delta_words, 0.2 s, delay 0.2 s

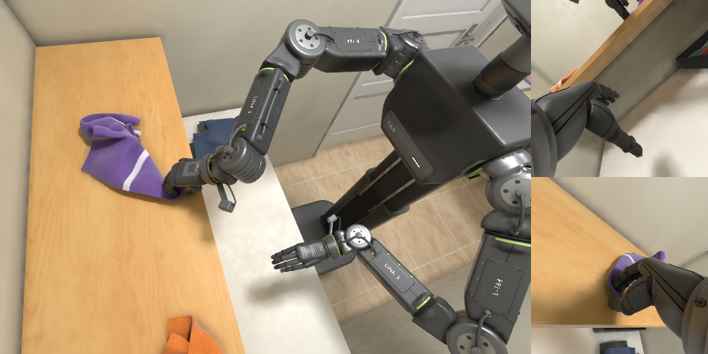R -118 555 247, -19 98 2, -98 -19 9, 19, tips 13 24 104, 20 56 105, 5 55 105, -9 34 55, -18 33 50. L 164 728 138, -51 85 -13, 82 53 21, 81, tips 13 11 103, 18 -89 104, 3 -89 106, -11 -90 102, -23 -88 86. Base. Camera 980, 12 87 47, 99 -14 0

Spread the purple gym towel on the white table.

R down 1 near 2 close 8t500503501i500495500m500495500r500500500l501500500 L right 0t500500500i500500500m500500500r500500500l500500500 B500500500
